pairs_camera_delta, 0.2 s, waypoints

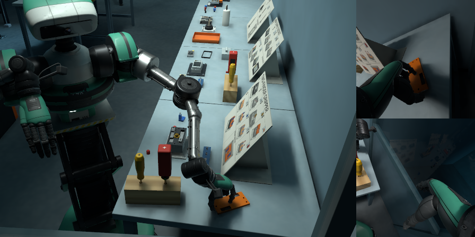R -378 63 958, -1 83 56, 45 50 -74, 96, tips 15 -12 123, 21 106 124, 4 106 125, -13 107 122, -28 104 102. L 147 290 1123, 0 83 55, -88 26 -41, 39, tips 16 -12 124, 15 -87 126, 7 -44 66, -10 -41 58, -22 -41 52. Base. Camera 883, 0 -83 -55

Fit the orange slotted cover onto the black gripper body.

R: position x=+0 y=+0 z=+0 rotation rx=-0.2 ry=+0.5 rz=+0.0 | L: position x=-1 y=-14 z=-9 rotation rx=+0.0 ry=+0.5 rz=+0.2 grip=-1 thumb thumb_x=+0 thumb_y=+1 thumb_z=+0 index index_x=+0 index_y=+2 index_z=+0 middle middle_x=+0 middle_y=+0 middle_z=+2 ring ring_x=+0 ring_y=+0 ring_z=+2 little little_x=+0 little_y=+0 little_z=+2 | base forward=+0 left=+0 turn_left=-0.1
